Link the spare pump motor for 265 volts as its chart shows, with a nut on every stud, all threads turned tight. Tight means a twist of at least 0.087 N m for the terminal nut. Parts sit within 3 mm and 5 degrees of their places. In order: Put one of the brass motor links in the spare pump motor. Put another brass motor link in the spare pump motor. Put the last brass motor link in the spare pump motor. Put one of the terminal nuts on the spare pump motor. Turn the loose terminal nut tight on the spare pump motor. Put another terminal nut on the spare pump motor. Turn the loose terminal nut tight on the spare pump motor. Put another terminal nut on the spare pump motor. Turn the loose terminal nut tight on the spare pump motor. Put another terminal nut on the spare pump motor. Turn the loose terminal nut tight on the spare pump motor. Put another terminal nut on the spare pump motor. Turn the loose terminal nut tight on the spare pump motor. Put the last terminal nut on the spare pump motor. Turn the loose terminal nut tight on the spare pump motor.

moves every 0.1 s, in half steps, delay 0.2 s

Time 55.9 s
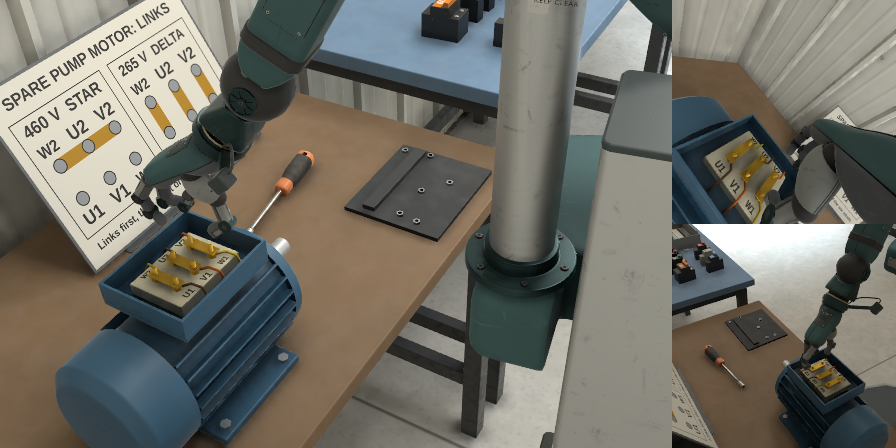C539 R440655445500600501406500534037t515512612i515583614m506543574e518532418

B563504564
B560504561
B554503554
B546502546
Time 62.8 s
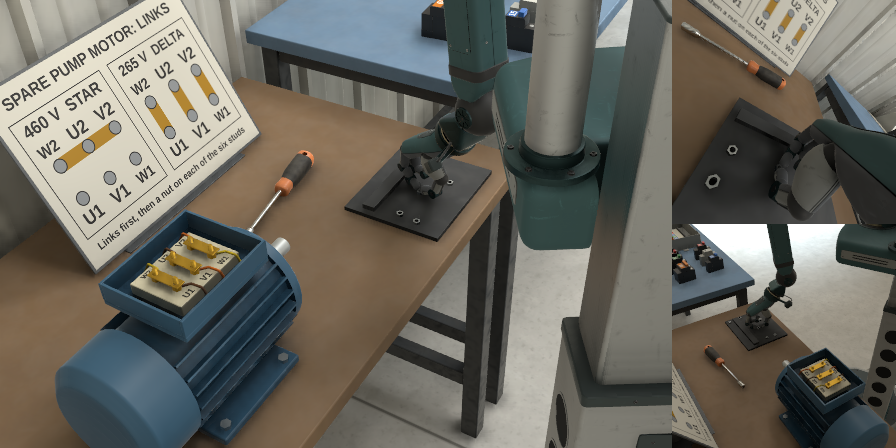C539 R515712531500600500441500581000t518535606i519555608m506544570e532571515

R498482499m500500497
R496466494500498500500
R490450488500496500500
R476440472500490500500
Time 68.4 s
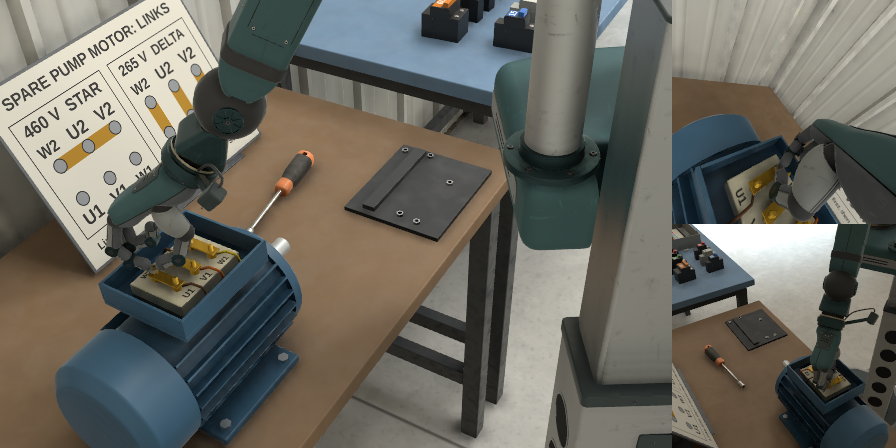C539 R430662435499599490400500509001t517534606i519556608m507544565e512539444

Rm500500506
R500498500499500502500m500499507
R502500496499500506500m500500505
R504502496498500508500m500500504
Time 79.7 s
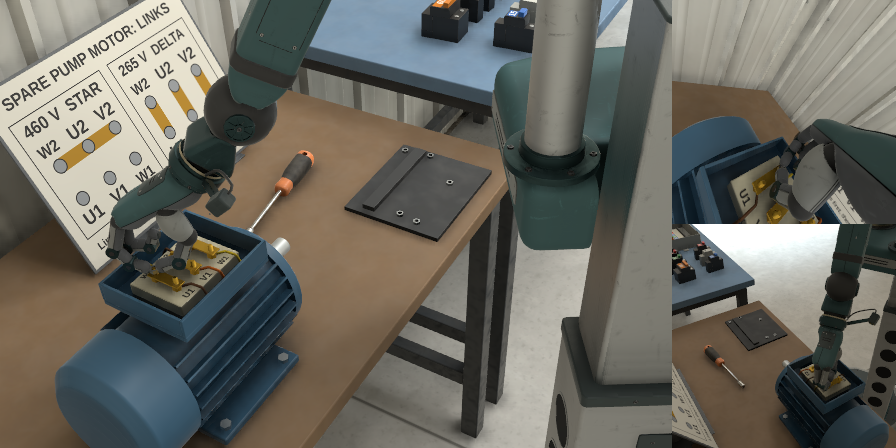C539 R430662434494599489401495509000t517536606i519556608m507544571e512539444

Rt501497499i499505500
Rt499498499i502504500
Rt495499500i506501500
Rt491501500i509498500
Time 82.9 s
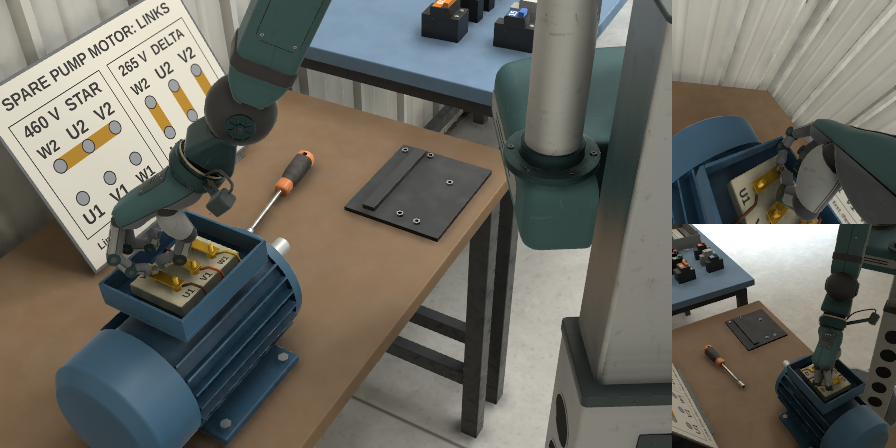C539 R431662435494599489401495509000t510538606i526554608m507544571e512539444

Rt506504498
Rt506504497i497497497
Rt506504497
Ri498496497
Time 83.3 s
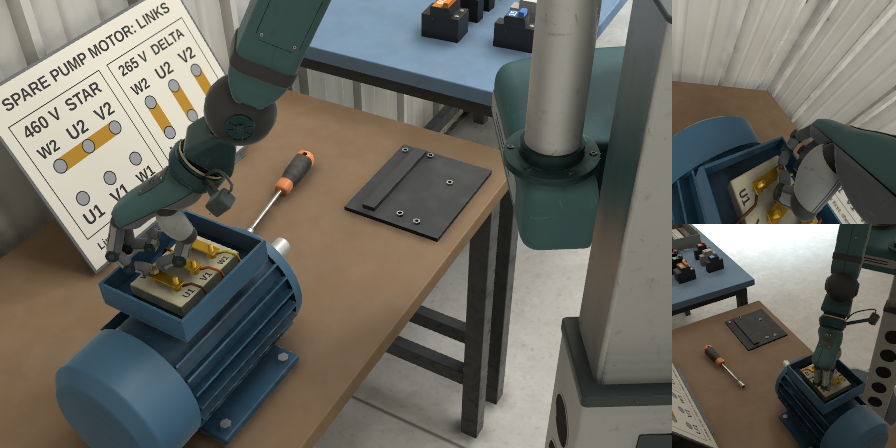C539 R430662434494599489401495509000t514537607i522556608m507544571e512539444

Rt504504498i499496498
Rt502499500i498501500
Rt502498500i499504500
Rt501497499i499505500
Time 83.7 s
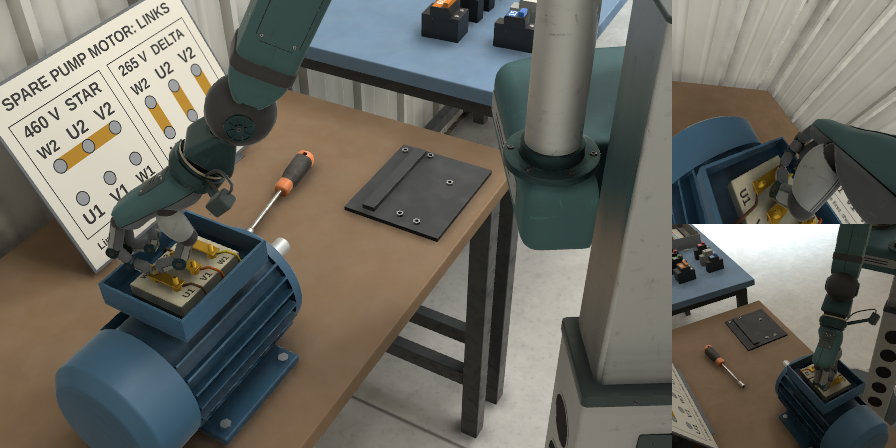C539 R430662434494599489401495509000t518536606i519557608m507544571e512539444

Rt498498500i502504500
Rt494499500i506501500
Rt491501500i509498500
Rt491502500i508496500
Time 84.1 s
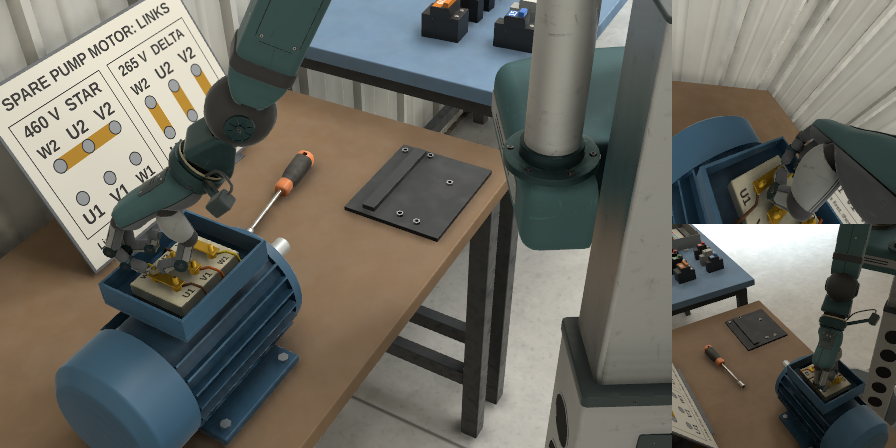C539 R430662434494599489401495509004t518534605i519561608m507544571e512539444

Rt495503500i504495500
Rt500505500i499494499
Rt504507499i496493498
Rt505505499i495494498
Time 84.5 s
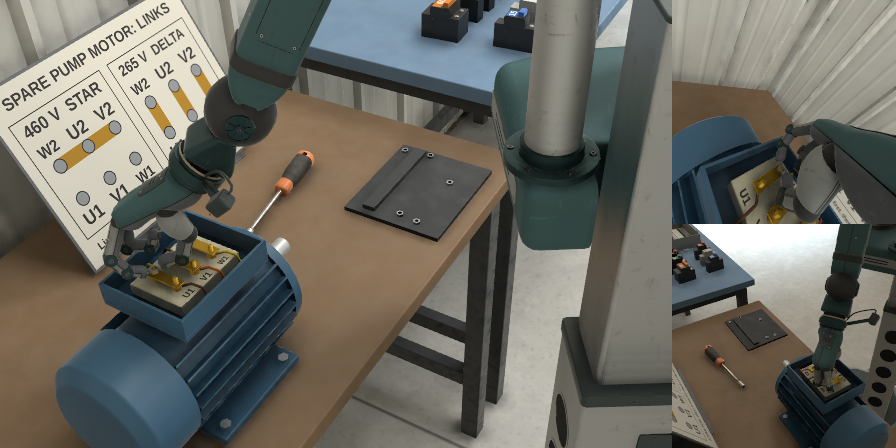C539 R430662434494599489401495509000t509536605i528557608m507544571e512539444

hold
Rt505504498i497497498
Rt505504498
Rt506504497i497497497
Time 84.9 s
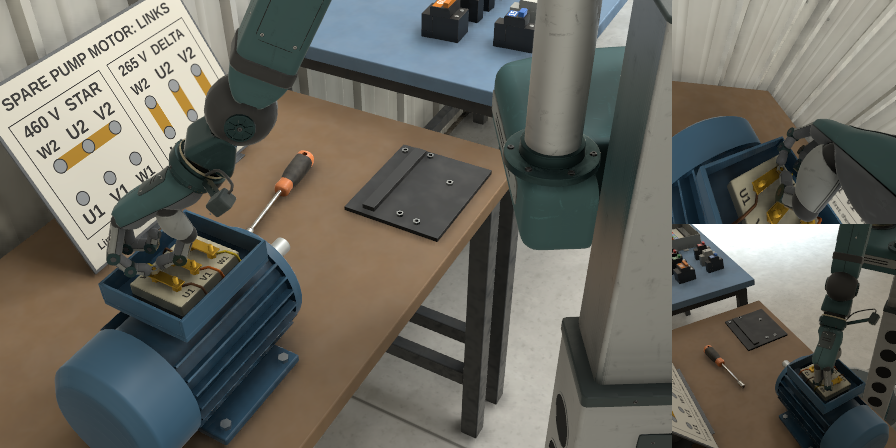C539 R431662434494599489401495509000t511537607i524555608m507544571e512539444

Rt506504497i497497497
Rt506504497i497497498
Ri497496498
Rt504504498i498496498
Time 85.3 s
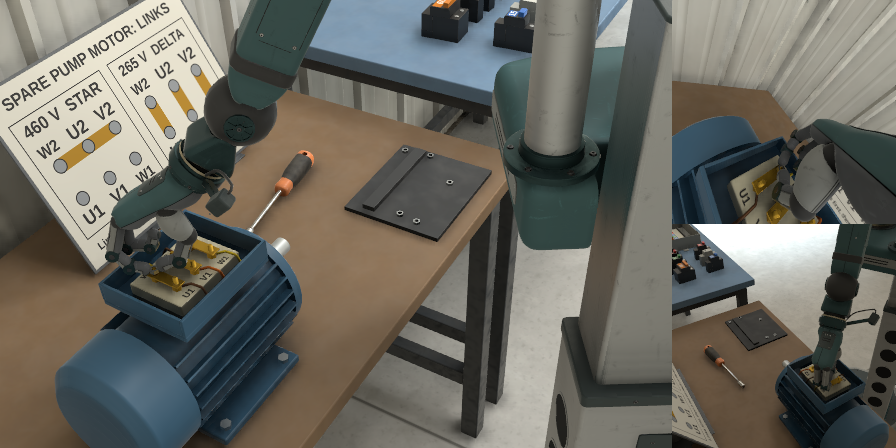C539 R430662434494599489401495509000t515536606i522556608m507544571e512539444

Rt502500500i498500500
Rt502499499i499503499
Rt502498499i500505500
Rt500498499i501505500
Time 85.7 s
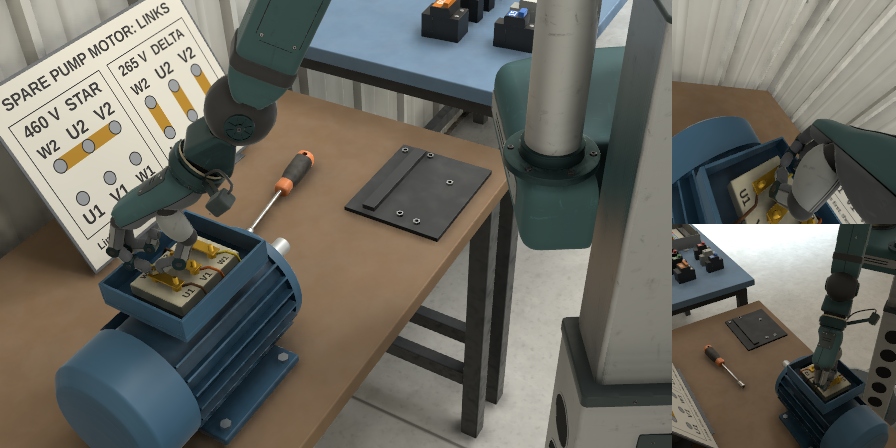C539 R430662434494599489401495509000t518536606i518556608m507544571e512539444

Rt495498500i504502500
R500500500t491500500i507499500
Rt490501501i509497500
Rt494503500i506496500
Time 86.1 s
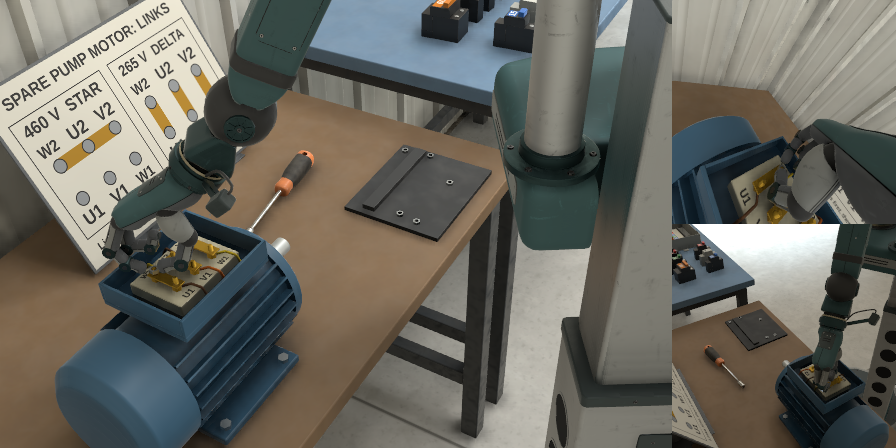C539 R430662434494599489401495509004t517534605i521561608m507544571e512539444

Rt499504500i501495499
Rt503506499i497493498
Rt504507499i495493498
Rt505505499
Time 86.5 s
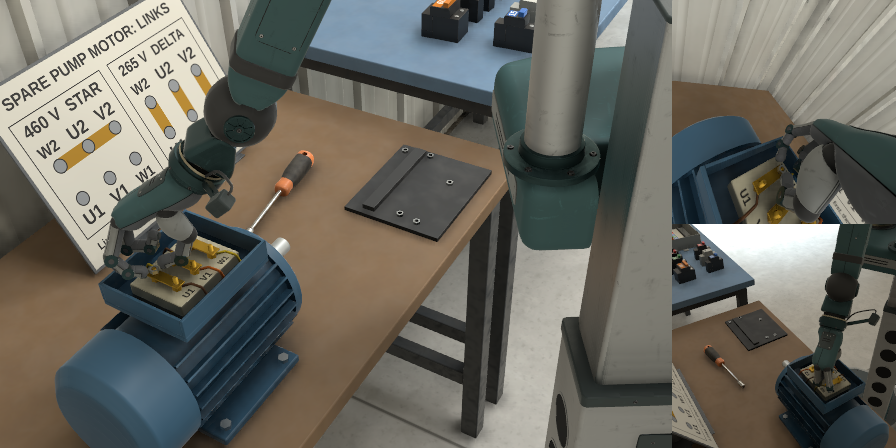C539 R430662434494599489401495509000t509537605i527556608m507544571e512539444

hold
Rt505504498i497497498
Rt505504497
Rt506504497i497497498
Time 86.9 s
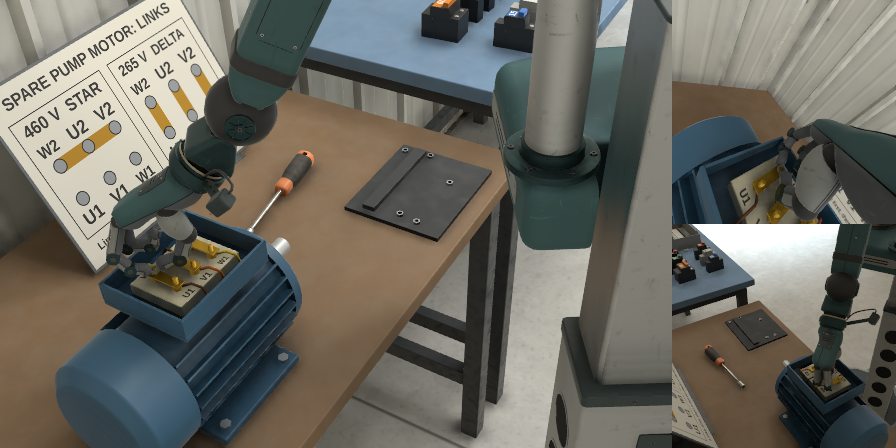C539 R431662434494599489401495509000t511537607i524555608m507544571e512539444

Rt506504497i497497498
Ri497497498
Rt505505497
hold
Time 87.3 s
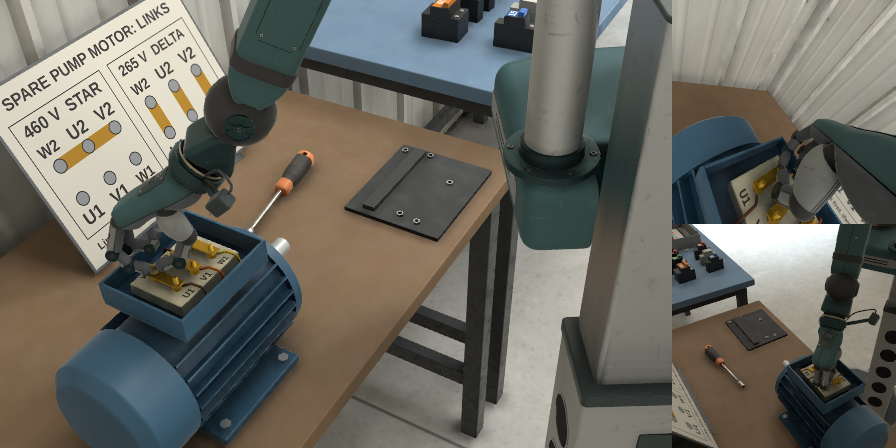C539 R430662434494599489401495509000t516536606i521556608m507544571e512539444

Rt502499499i499502499
Rt502498499i499505500
Rt501497499i500505500
Rt497498500i503503500
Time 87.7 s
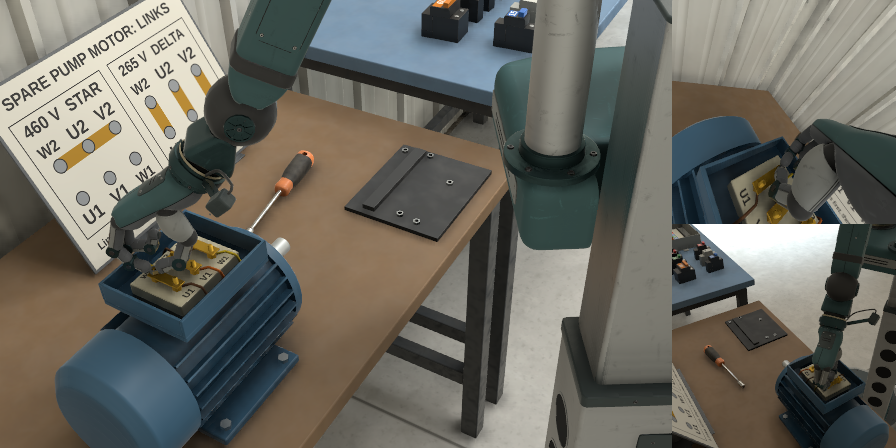C539 R430662434494599489401495509000t519536606i519557608m507544571e512539444

Rt493500500i507500500
Rt490501501i509497500
Rt492502500i507496500
Rt496503500i502495499
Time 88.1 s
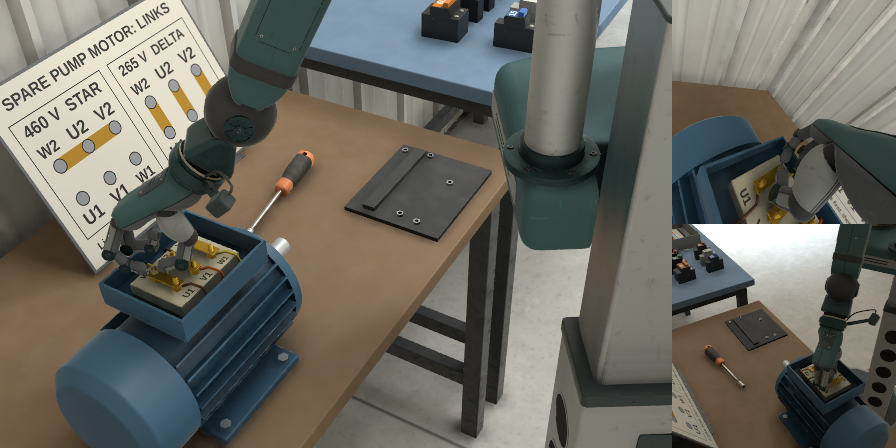C539 R430662434494599489401495509004t515534605i523561608m507544571e512539444

Rt501506499i498494499
Rt504507499i495493498
Rt505505499
hold
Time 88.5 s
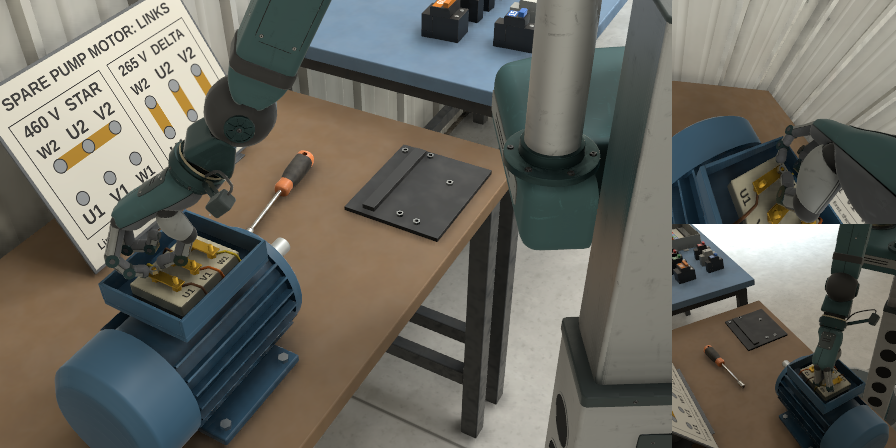C539 R430662434494599489401495509000t509537605i526554607m507544571e512539444

Rt505504498i498497498
Rt505504498i497497498
Rt506504498
Rt506504497i497497497
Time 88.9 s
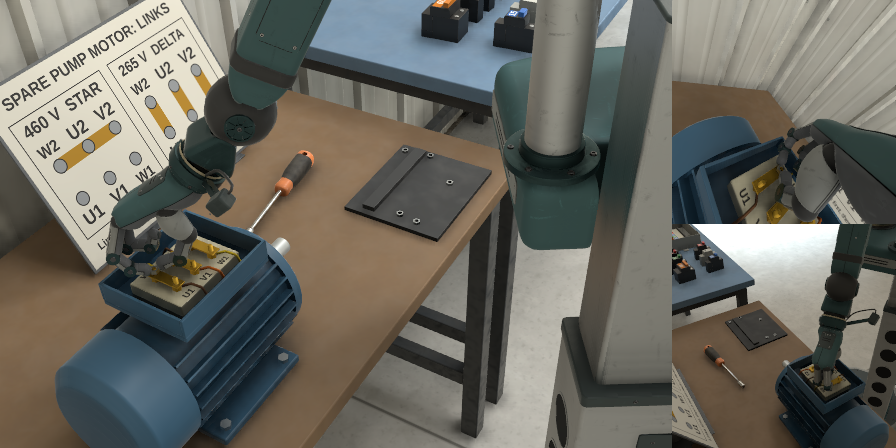C539 R430662434494599489401495509000t512537606i524555608m507544571e512539444

Rt506504497i497497498
hold
Rt504505498
Rt502500500i499501500
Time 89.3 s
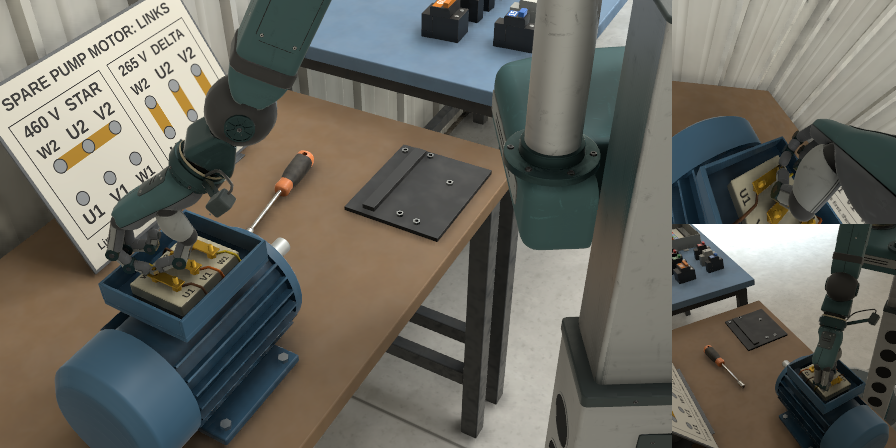C539 R430662434494599489401495509000t516536606i520556608m507544571e512539444

Rt502498499i499504499
Rt501497499i499505499
Rt499498499i501504500
Rt494499500i505501500
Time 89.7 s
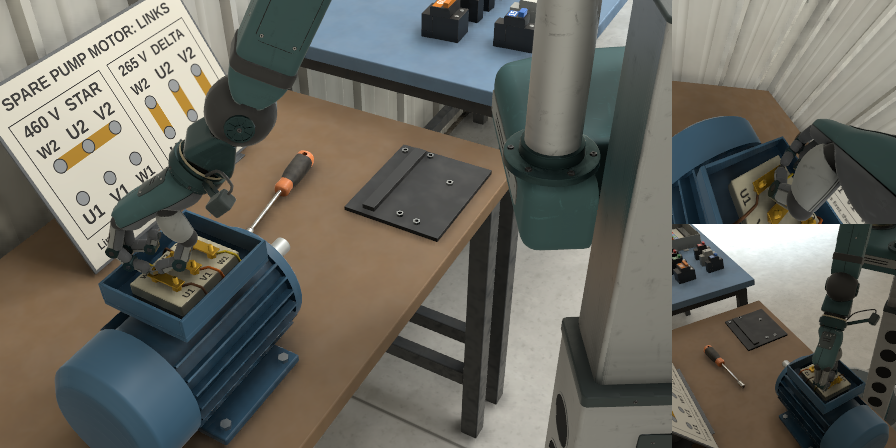C539 R430662434494599489401495509001t519535605i519558608m507544571e512539444

Rt491501500i508498500
Rt490502500i508497500
Rt495503500i505496500
Rt500504500i500495500
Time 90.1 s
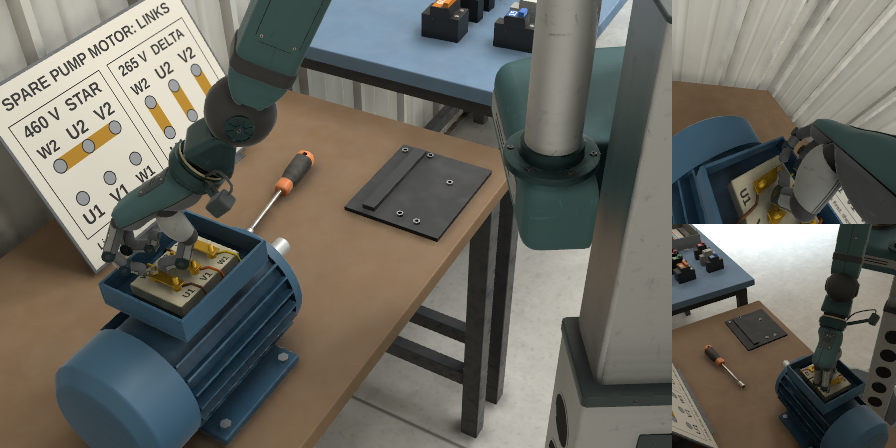C539 R430662434494599489401495509003t512534605i525560608m507544571e512539444

Rt504506499i497493498
Rt505506499i496493498
R500500500i497496499
Rt504504499
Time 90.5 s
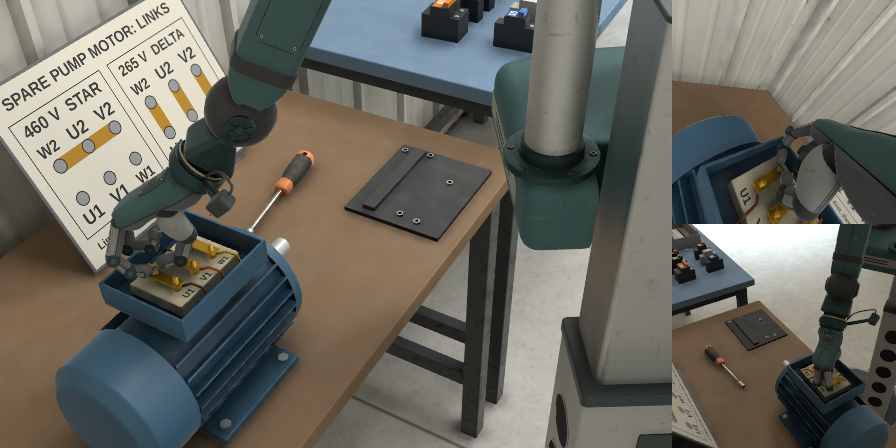C539 R431662434494599489401495509000t510537606i526554607m507544571e512539444

Rt505504498i497497498
Ri496497498
Rt505504497
Rt505504497i496497497
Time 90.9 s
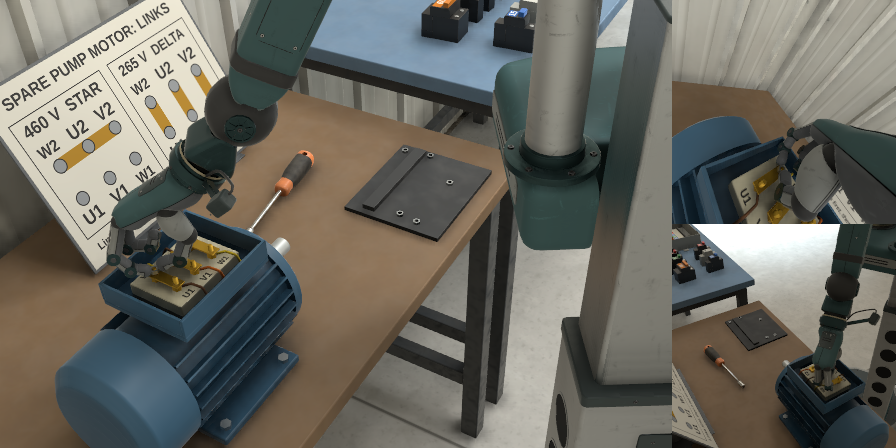C539 R431662434494599489401495509000t513537607i524555608m507544571e512539444

Rt505505497
Rt504505497
hold
Rt502499499i499502500
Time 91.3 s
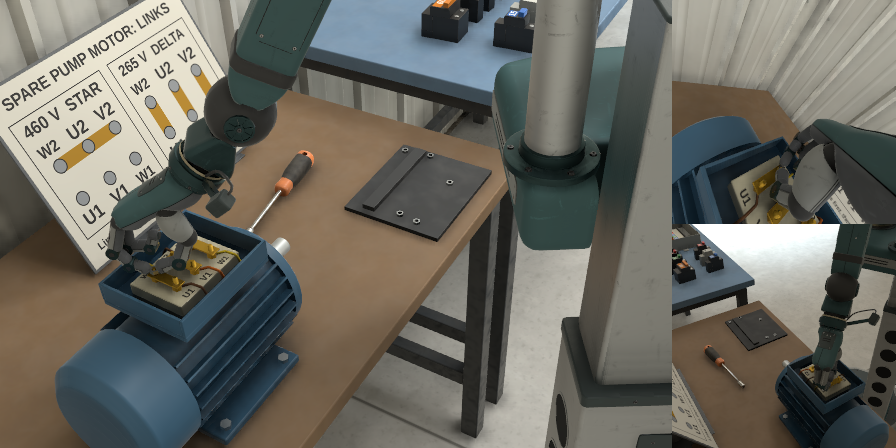C539 R430662434494599489401495509000t517536606i519556608m507544571e512539444

Rt502498499i499505500
Rt500497499i500505500
Rt496498500i503503500
Rt492500500i507500500
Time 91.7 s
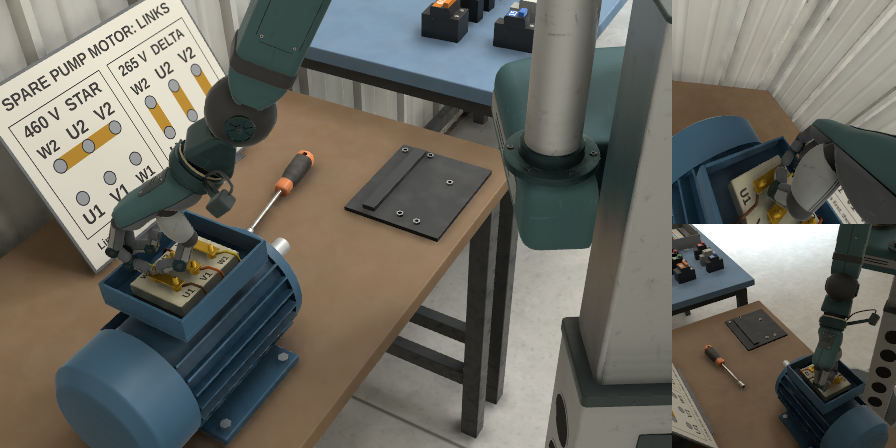C539 R431662434494599489401495509002t519535605i518559608m507544571e512539444

Rt490502500i509497500
Ri506496500
Rt497504500i502495499
Rt502506500i497494499
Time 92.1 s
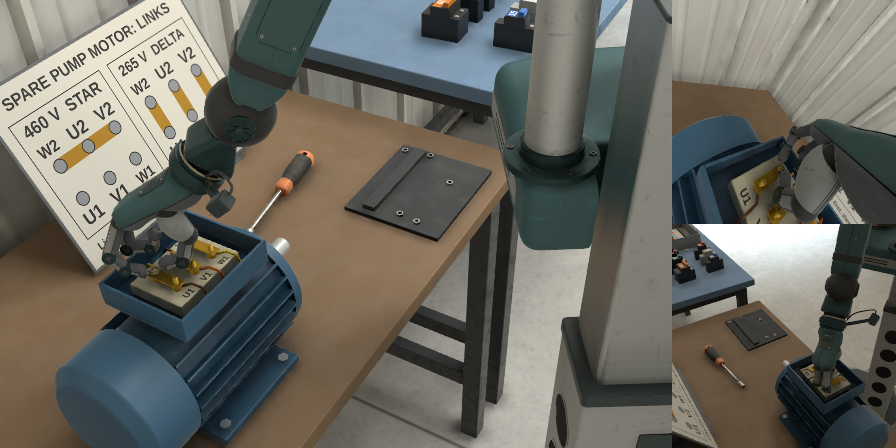C539 R430662434494599489401495509002t511535605i526560608m507544571e512539444

Rt505507499i496493498
Rt505505499
hold
Rt505503498i497497498
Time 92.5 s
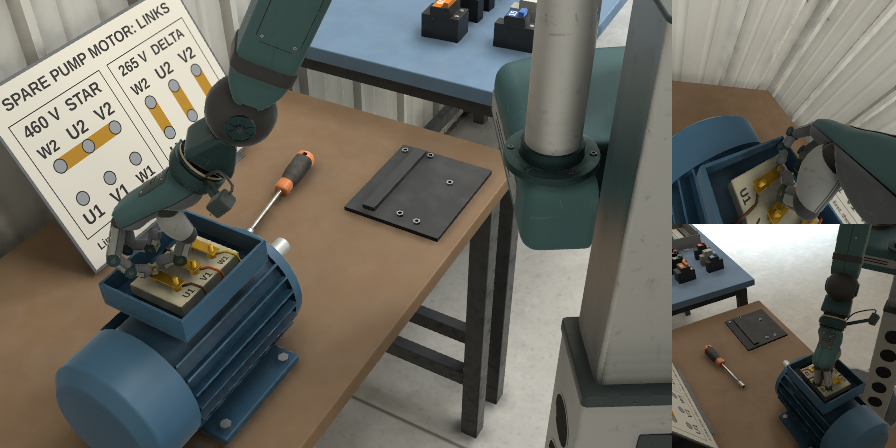C539 R431662434494599489401495509000t510538606i525554608m507544571e512539444

Rt506503498
Ri496497498
Rt506504497
Rt506504497i497497498
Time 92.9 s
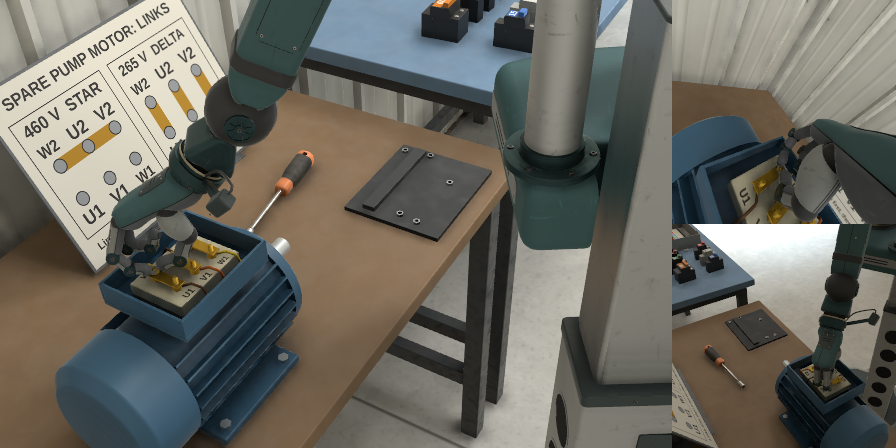C539 R430662435494599489401495509000t513537606i524555608m507544571e512539444

Ri497496498
Rt504505498
Rt502499500i499501500
Rt502498499i499504499
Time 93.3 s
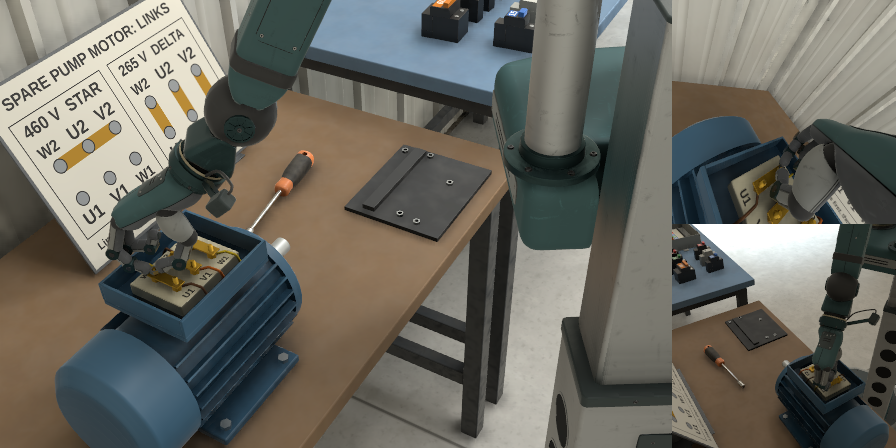C539 R430662434494599489401495509000t517536606i519556608m507544571e512539444

Ri500505499
Rt498498500i502504500
Rt494499500i506501500
Rt490501500i508498500
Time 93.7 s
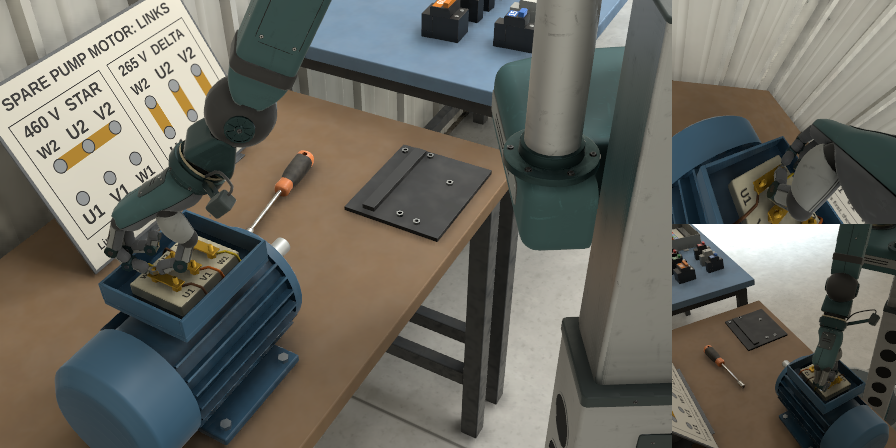C539 R430662434494599489401495509003t519534605i518560607m507544571e512539444

Rt491502500i508497500
Rt495503500i504496500
Rt500505499i499494499
Rt504507499i496493498
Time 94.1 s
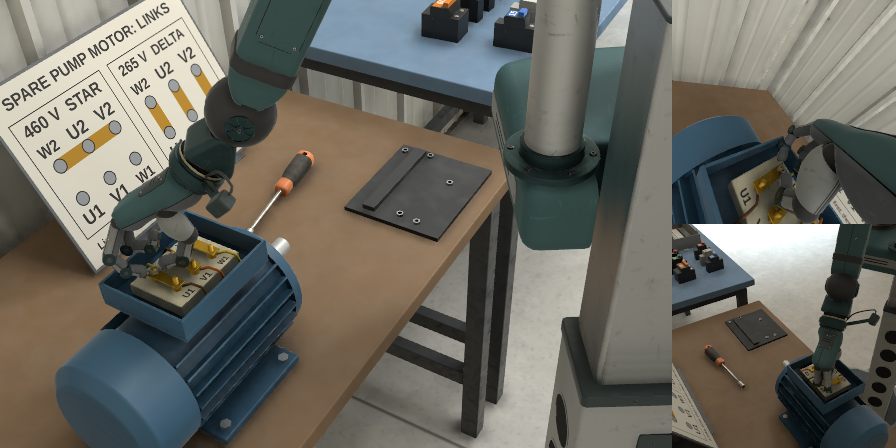C539 R430662434494599489401495509002t509535605i527559608m507544571e512539444

Rt505505499i496494498
Rt505504499
Ri497497498
Rt506503498
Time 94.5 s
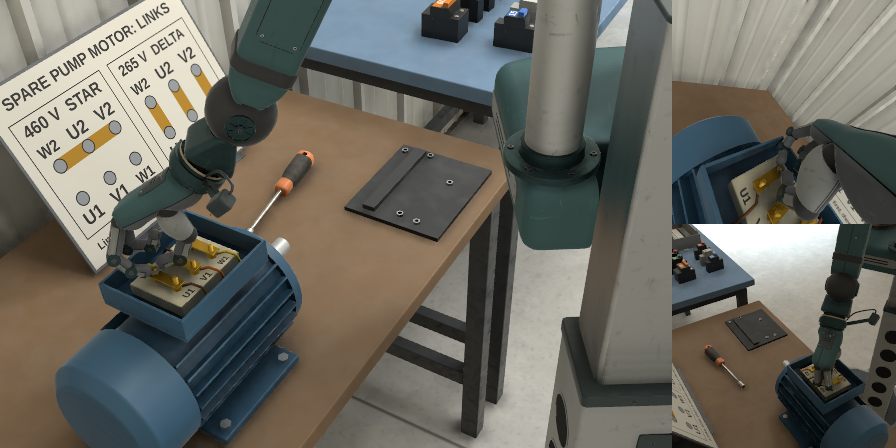C539 R431662434494599489401495509000t510538606i525554608m507544571e512539444

Ri497497498
Rt506504498i497497498
Rt505504498i496497498
Rt506504497
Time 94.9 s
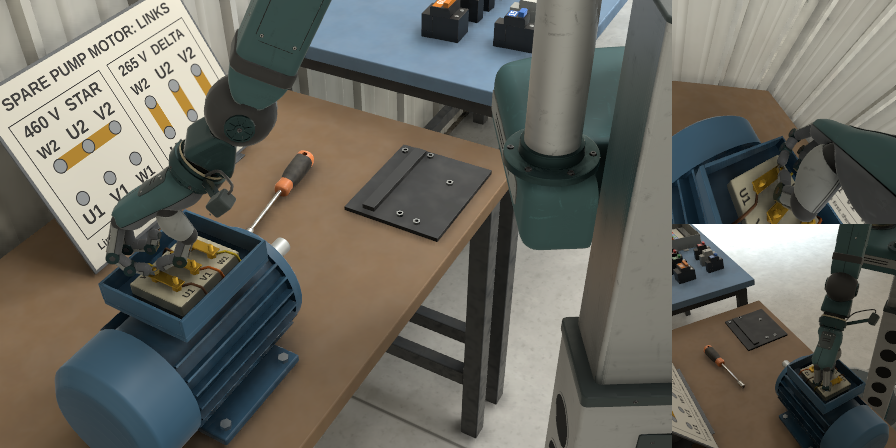C539 R430662435494599489401495509000t514537606i523555608m507544571e512539444

hold
Rt503500500i499500500
Rt501499499i499503500
Rt501498499i499505500
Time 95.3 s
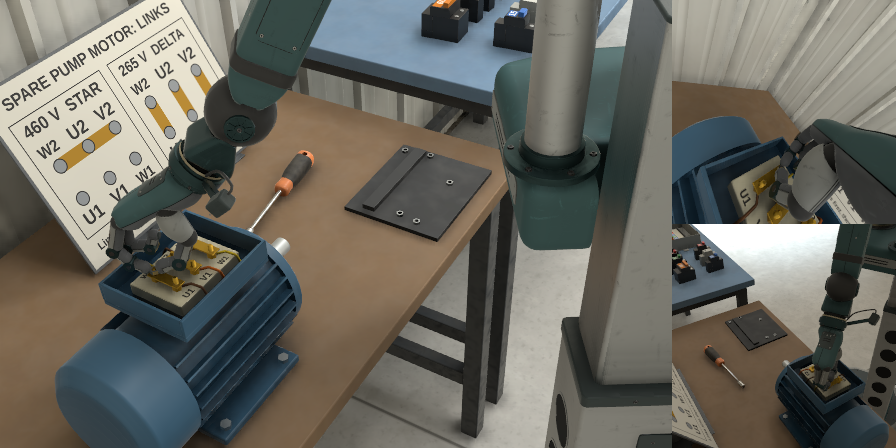C539 R430662434494599489401495509000t518536606i519556608m507544571e512539444

Rt499498499i501505500
Rt496498500i505502500
R500500500t492500500i508499500
Rt490501501i508497500
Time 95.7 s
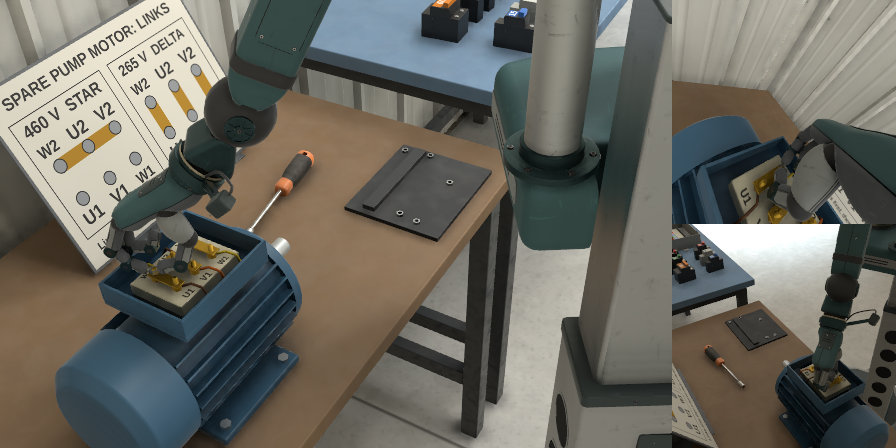C539 R430662434494599489401495509004t518534605i519561608m507544571e512539444

Rt493503500i505496499
Rt498504500i500495499
Rt503506499i497493499
Rt505507499i496493499
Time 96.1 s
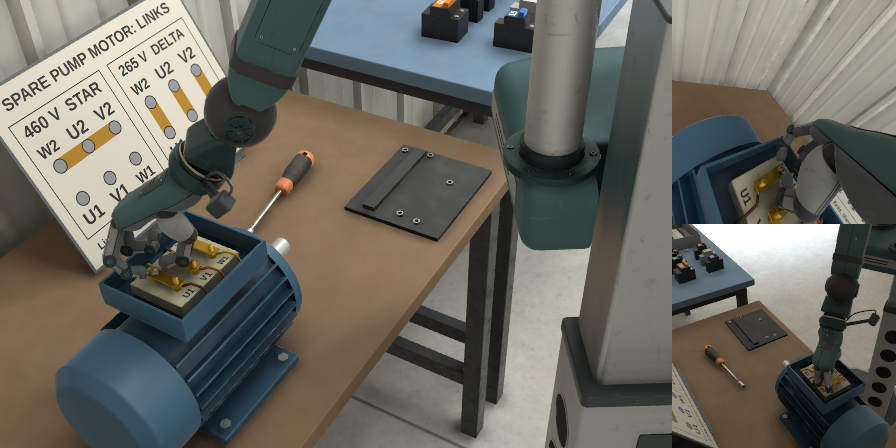C539 R430662434494599489401495509001t509535605i528558608m507544571e512539444

Rt505505499
Ri497497498
Rt505504498
Rt506504497i497497497
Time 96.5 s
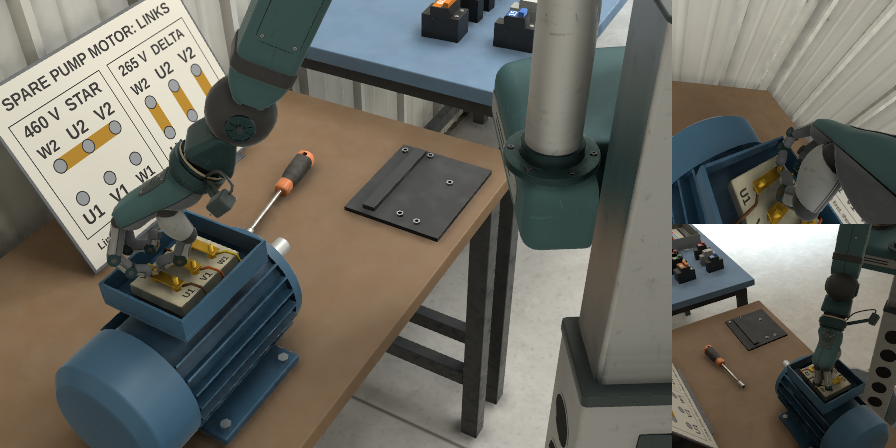C539 R431662434494599489401495509000t510538606i525554608m507544571e512539444

Rt506504497i497497497
Rt506504497i497497497
Rt506504497i497497498
hold
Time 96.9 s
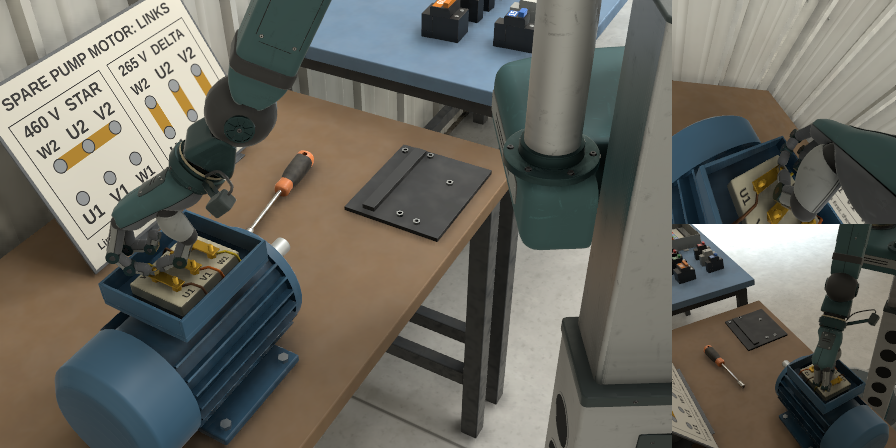C539 R430662434494599489401495509000t514536606i522556608m507544571e512539444

hold
Rt502499500i499502500
Rt502498500i499505500
Rt501497500
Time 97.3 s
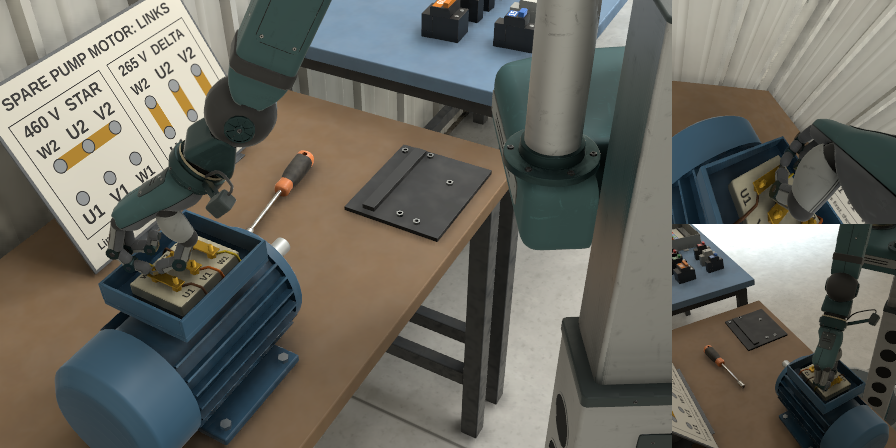C539 R430662434494599489401495509000t518536606i519556608m507544571e512539444

Rt497498500i502503500
Rt493500500i507500500
Rt490501500i509497500
Rt492502500i507496500
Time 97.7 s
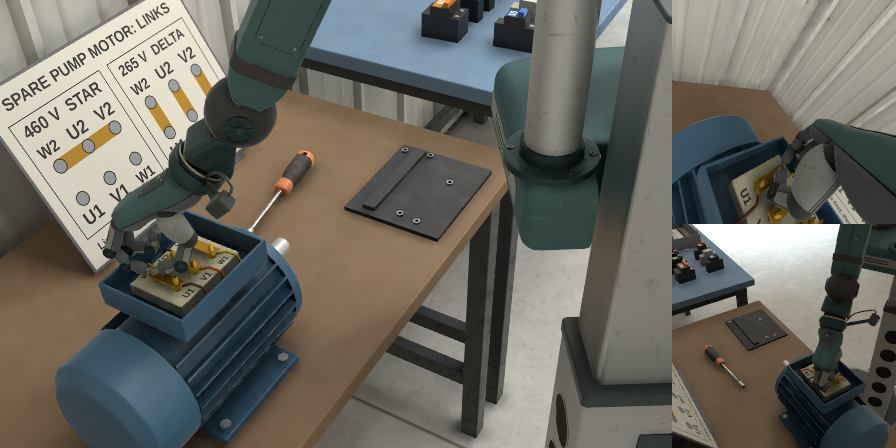C539 R430662434494599489401495509004t518534606i520561608m507544571e512539444

Rt496503499i502495499
Rt501506499i498494498
Rt504507499i496493498
Rt505505500
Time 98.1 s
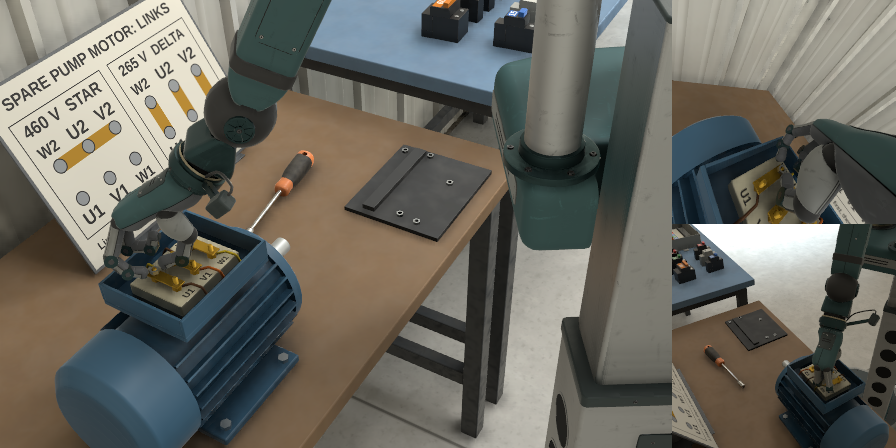C539 R430662434494599489401495509000t509536605i527557608m507544571e512539444

Rt505504499
Rt506504498i497497498
hold
Rt506504497i496497497
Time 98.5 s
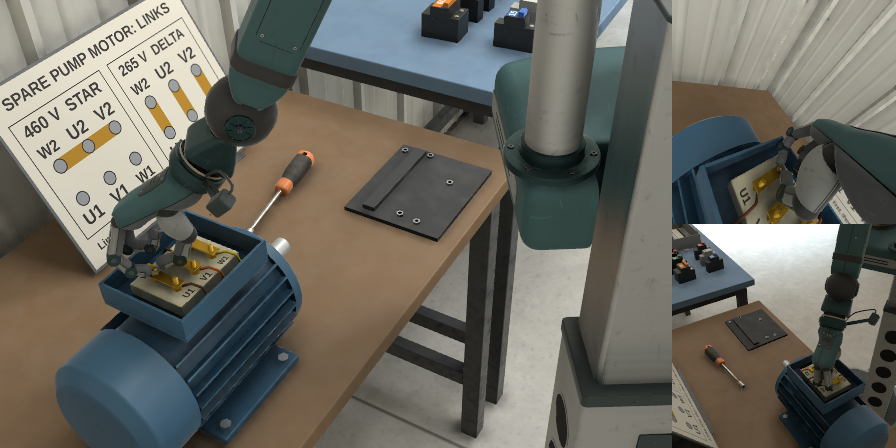C539 R431662435494599489401495509000t510538606i525554608m507544571e512539444

Rt506504497
Rt506504497i497497498
Ri497496498
Rt504505498i498496498
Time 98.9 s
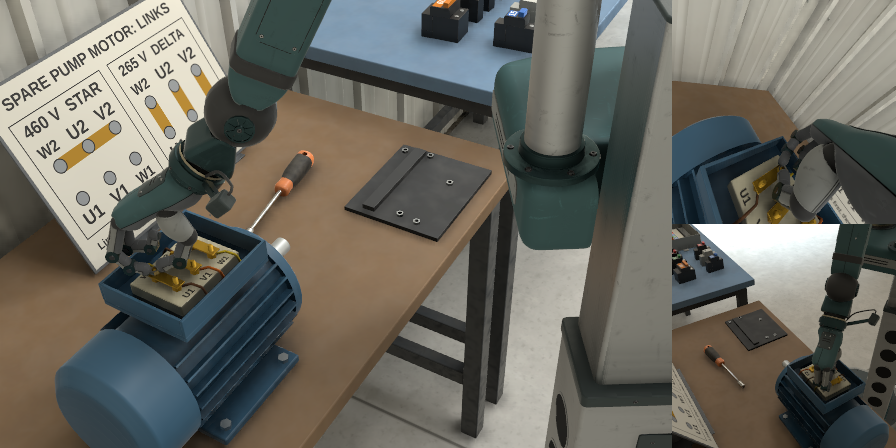C539 R430662434494599489401495509000t515536606i522556608m507544571e512539444

Rt502499500i498501500
Rt502499499i499504499
Rt502498499i500505500
Rt499498499i502504500
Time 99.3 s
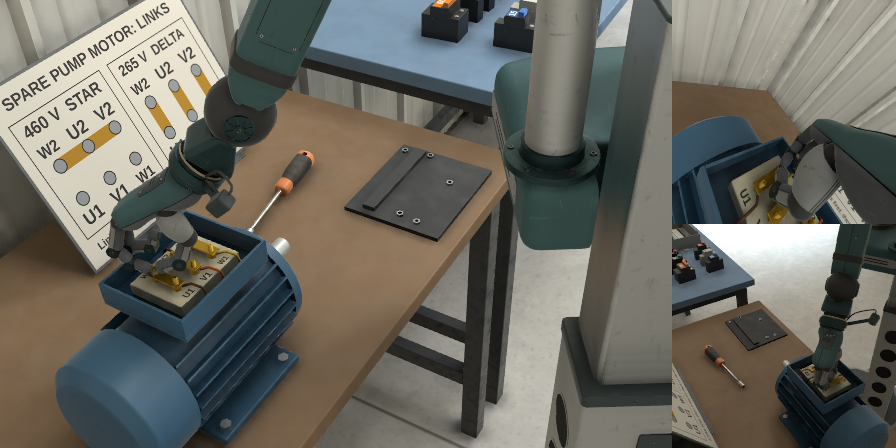C539 R430662434494599489401495509000t518535606i518557608m507544571e512539444

Rt494499500i505501500
Rt491500501i508498500
Rt490501501i508497500
Rt495502500i505496500
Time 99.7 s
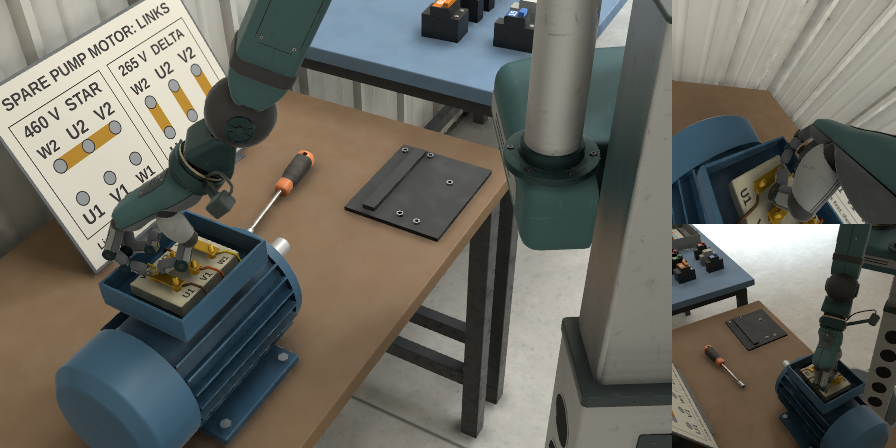C539 R430662434494599489401495509004t516534605i522561608m507544571e512539444

Rt500505499i500495499
Rt504507498i496493498
Rt505507499i496493498
Rt505505499i497496499
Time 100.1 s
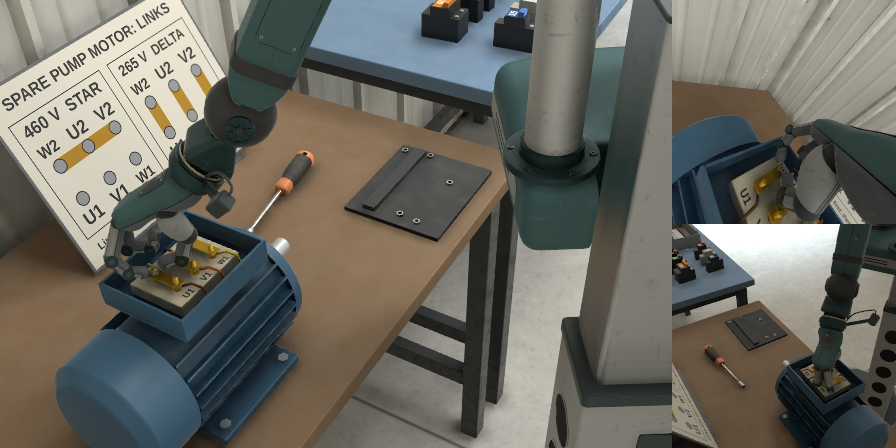C539 R430662434494599489401495509000t509537605i527556608m507544571e512539444

Rt505504499
Ri497497498
Rt506504497i497497497
Rt506504497i496497497
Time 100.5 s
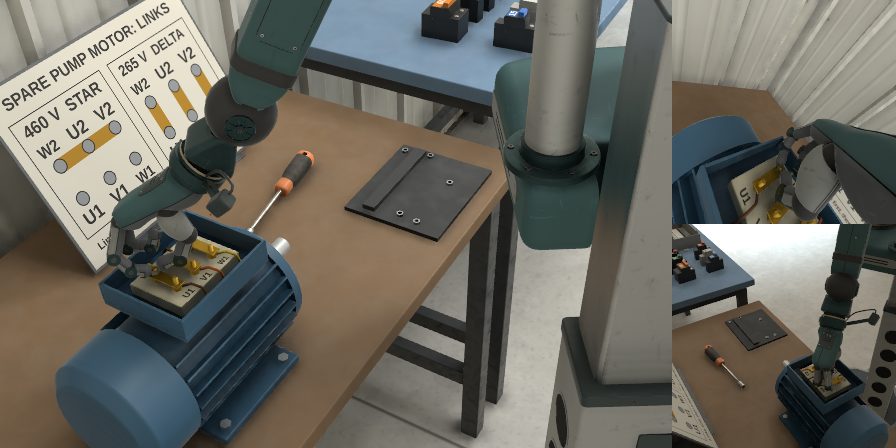C539 R431662434494599489401495509000t511537607i525554608m507544571e512539444

Rt506504497
Rt505504497i497497498
Rt504505498
Rt504505498i499496498
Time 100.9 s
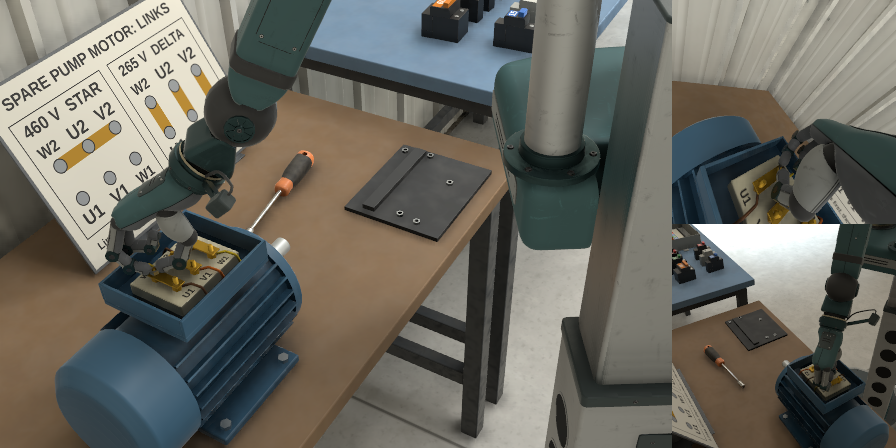C539 R430662434494599489401495509000t516536606i521556608m507544571e512539444

Rt502499500i499502500
Rt502498499i499505500
Rt500497499i500505500
Rt496498500i503503500
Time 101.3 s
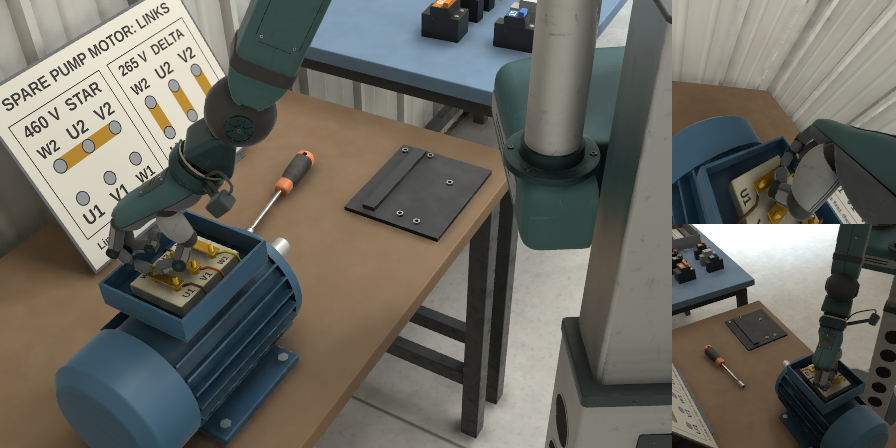C539 R430662434494599489401495509000t519536606i519557608m507544571e512539444

Rt492500500i507500500
Rt490502500i509497500
Ri506496500
Rt498504500i502495499
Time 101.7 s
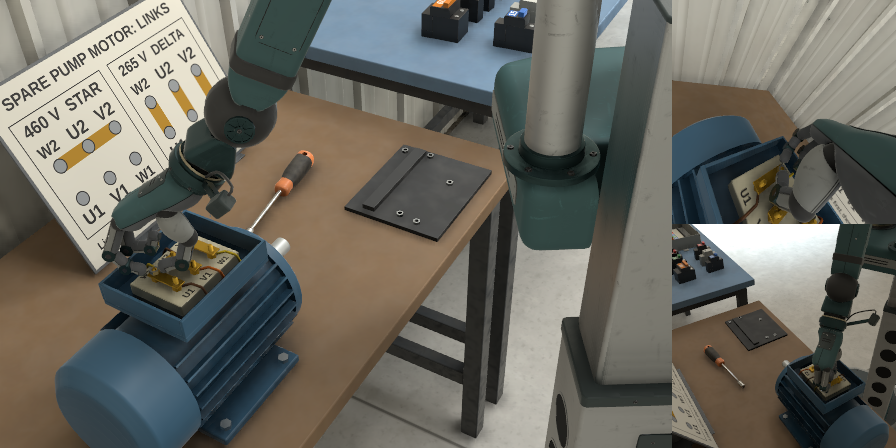C539 R430662434494599489401495509004t514534605i523561608m507544571e512539444

Rt502506499i497494498
Rt505507499i496493498
R500500500t505505499
hold
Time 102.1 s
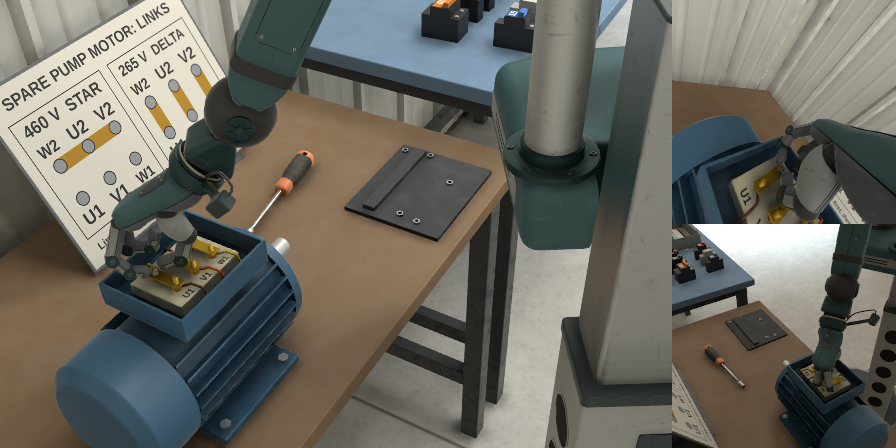C539 R431662434494599489401495509000t510537605i526555607m507544571e512539444

Rt504504498i497497498
Rt505504497
Rt505504497i496498498
Rt505504497i496497498
